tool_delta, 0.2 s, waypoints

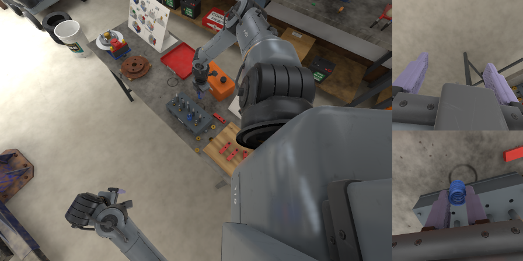R 27 883 601, 0 100 1, 64 1 -77, 28. L -301 718 -23, 0 100 0, 9 0 100, 94. Base. Head -85 68. Camera 1019, 0 93 38, 100 0 0

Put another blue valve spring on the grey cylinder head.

R462480462499499497472 L500500500 B500500500
